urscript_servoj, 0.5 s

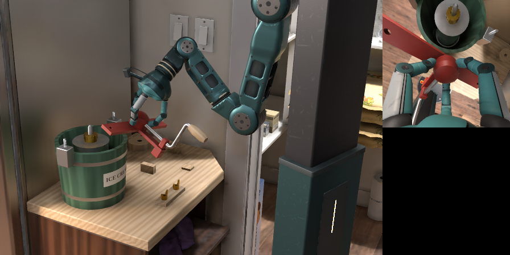R joints -22 4 134 48 -102 112, 374 224 270, 33 26 -91, 32 -93 -15, 46, tips 0 -32 152, 27 15 151, -27 16 152. Torso joints 785. Base. Camera -929 1229 941, 67 -63 -39, -67 -74 2
servoj([-0.3872, 0.0629, 2.3347, 0.8333, -1.7827, 1.9538])
rq_move(176)
set_thumb([0.000, -0.032, 0.152])
set_index([0.027, 0.015, 0.151])
set_middle([-0.027, 0.016, 0.152])
set_torso([0.785])
set_base([0.000, 0.000, 0.0000])

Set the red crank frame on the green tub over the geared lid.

servoj([-0.5481, 0.4422, 2.0093, 0.7601, -1.7654, 2.1995])
rq_move(201)
set_thumb([0.000, -0.008, 0.142])
set_index([0.000, -0.001, 0.138])
set_middle([0.001, -0.003, 0.135])
set_base([0.000, 0.000, 0.0001])
